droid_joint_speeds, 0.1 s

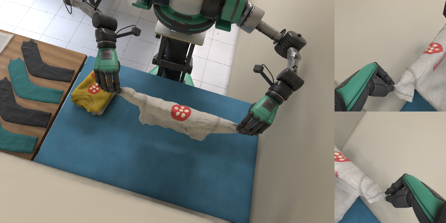R joints 99 62 -73 115 56 -50 45, 579 -144 399, 51 20 -83, 78 29 55, 0, tips 14 43 124, 24 52 126, 5 48 124, -13 47 122, -28 49 109. L joints 72 74 -44 99 95 -45 -7, 592 309 393, 48 -25 -84, -75 38 -54, 0, tips 10 -41 125, 17 -51 125, 4 -53 127, -12 -47 122, -28 -48 109. Torso joints 266. Base. Camera 854 52 1031, -36 0 -93, -25 96 9

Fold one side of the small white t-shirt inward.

[-0.01, -0.14, 0.02, -0.23, 0.00, 0.14, -0.11, 1.00, 0.000, 0.000, 0.000, 0.000, 0.000, 0.000, 0.000, 0.000, 0.000, 0.000, 0.000, 0.000, 0.000, 0.000, 0.000, 0.07, -0.23, 0.05, -0.35, 0.13, -0.06, -0.26, 1.00, 0.000, 0.000, 0.000, 0.000, 0.000, 0.000, 0.000, 0.000, 0.000, 0.000, 0.000, 0.000, 0.000, 0.000, 0.000, 0.000, 0.000, 0.000, 0.00]
